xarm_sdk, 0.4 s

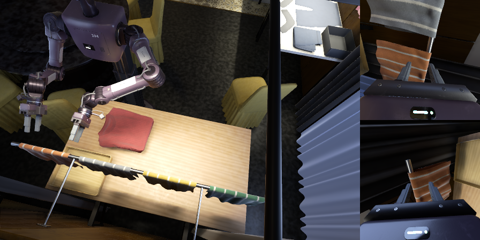R 664 -116 1315, 86 8 -50, -50 9 -86, 46. L 659 84 1290, 98 -4 -20, 20 7 98, 47. Base. Camera 929 626 2265, -45 -6 -89, -21 98 4
right.set_servo_cartesian([664.0, -115.9, 1315.4, -120.1, 6.8, -88.8])
right.set_gripper_position(353)
left.set_servo_cartesian([658.6, 83.7, 1290.1, 101.5, 4.3, 88.6])
left.set_gripper_position(360)
base.move(0.0, 0.0, 0.0)

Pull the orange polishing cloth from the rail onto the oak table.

right.set_servo_cartesian([691.9, -116.4, 1331.2, -122.1, 2.3, -86.4])
left.set_servo_cartesian([682.6, 80.6, 1311.6, 100.0, 0.7, 86.0])
base.move(-0.1, 0.1, 0.0)
